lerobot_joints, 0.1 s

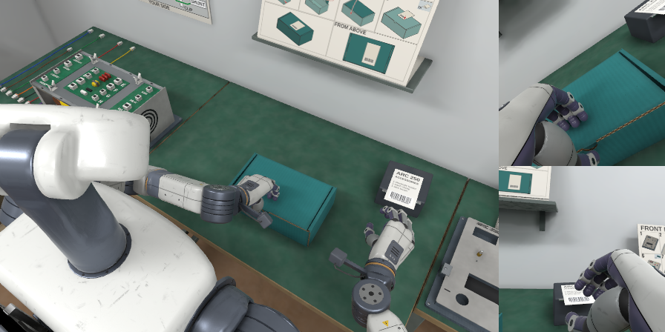R joints -6 70 -28 129 -42 -40 135, 505 -263 148, 69 43 -57, 72 -36 59, 30, tips 15 24 124, 21 69 125, 4 69 125, -13 70 122, -27 72 109. L joints 42 22 -75 127 -1 -101 80, 440 -3 87, 22 -9 -97, -98 -2 -22, 41, tips 15 -19 124, 21 -75 125, 4 -74 125, -12 -76 121, -27 -77 110. Torso joints 692. Base. Camera -25 -306 913, 51 39 -77, 55 -83 -5
{"right_j1.pos": -6.1, "right_j2.pos": 69.5, "right_j3.pos": -28.2, "right_j4.pos": 129.3, "right_j5.pos": -42.4, "right_j6.pos": -39.8, "right_j7.pos": 134.9, "right_grip.pos": 31, "right_thumb_x.pos": 15.0, "right_thumb_y.pos": 24.0, "right_thumb_z.pos": 124.1, "right_index_x.pos": 20.8, "right_index_y.pos": 69.2, "right_index_z.pos": 124.9, "right_middle_x.pos": 3.9, "right_middle_y.pos": 68.8, "right_middle_z.pos": 125.4, "right_ring_x.pos": -12.7, "right_ring_y.pos": 70.0, "right_ring_z.pos": 121.7, "right_little_x.pos": -27.4, "right_little_y.pos": 71.6, "right_little_z.pos": 108.9, "left_j1.pos": 42.1, "left_j2.pos": 21.8, "left_j3.pos": -75.0, "left_j4.pos": 126.8, "left_j5.pos": -1.0, "left_j6.pos": -100.6, "left_j7.pos": 79.9, "left_grip.pos": 43, "left_thumb_x.pos": 14.6, "left_thumb_y.pos": -18.6, "left_thumb_z.pos": 124.2, "left_index_x.pos": 20.8, "left_index_y.pos": -75.0, "left_index_z.pos": 125.4, "left_middle_x.pos": 4.1, "left_middle_y.pos": -74.1, "left_middle_z.pos": 125.4, "left_ring_x.pos": -12.5, "left_ring_y.pos": -75.6, "left_ring_z.pos": 121.2, "left_little_x.pos": -27.3, "left_little_y.pos": -76.9, "left_little_z.pos": 109.5, "t1.pos": 691.9, "forward.pos": 0.0, "left.pos": 0.0, "turn_left.pos": 0.0}

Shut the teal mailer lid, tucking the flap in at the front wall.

{"right_j1.pos": -4.9, "right_j2.pos": 65.8, "right_j3.pos": -28.8, "right_j4.pos": 125.1, "right_j5.pos": -50.2, "right_j6.pos": -38.6, "right_j7.pos": 131.8, "right_grip.pos": 31, "right_thumb_x.pos": 14.9, "right_thumb_y.pos": 23.8, "right_thumb_z.pos": 124.1, "right_index_x.pos": 20.8, "right_index_y.pos": 69.3, "right_index_z.pos": 124.9, "right_middle_x.pos": 3.9, "right_middle_y.pos": 68.5, "right_middle_z.pos": 125.6, "right_ring_x.pos": -12.7, "right_ring_y.pos": 70.1, "right_ring_z.pos": 121.6, "right_little_x.pos": -27.5, "right_little_y.pos": 71.2, "right_little_z.pos": 108.9, "left_j1.pos": 41.8, "left_j2.pos": 22.0, "left_j3.pos": -75.0, "left_j4.pos": 126.1, "left_j5.pos": -0.6, "left_j6.pos": -99.6, "left_j7.pos": 80.1, "left_grip.pos": 45, "left_thumb_x.pos": 14.5, "left_thumb_y.pos": -18.8, "left_thumb_z.pos": 124.3, "left_index_x.pos": 20.8, "left_index_y.pos": -75.1, "left_index_z.pos": 125.4, "left_middle_x.pos": 4.1, "left_middle_y.pos": -79.1, "left_middle_z.pos": 127.4, "left_ring_x.pos": -12.4, "left_ring_y.pos": -75.7, "left_ring_z.pos": 121.2, "left_little_x.pos": -27.3, "left_little_y.pos": -76.4, "left_little_z.pos": 109.4, "t1.pos": 691.4, "forward.pos": 0.0, "left.pos": -0.1, "turn_left.pos": 0.0}
